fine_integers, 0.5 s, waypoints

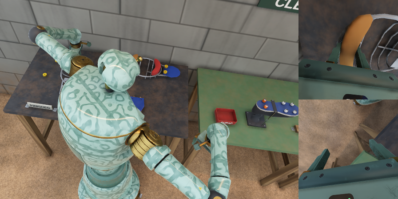R 338 -379 205, 0 1 -100, -1 100 1, 110. L 217 645 77, 0 -1 -100, -72 -69 1, 38. Base. Camera -234 -467 1218, 44 39 -81, 76 -64 11
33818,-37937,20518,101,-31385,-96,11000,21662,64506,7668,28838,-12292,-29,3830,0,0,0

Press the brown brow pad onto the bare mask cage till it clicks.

33866,-37831,20558,102,-31380,-80,11000,21597,64527,6434,28867,-12288,-145,2832,-3,4,-1
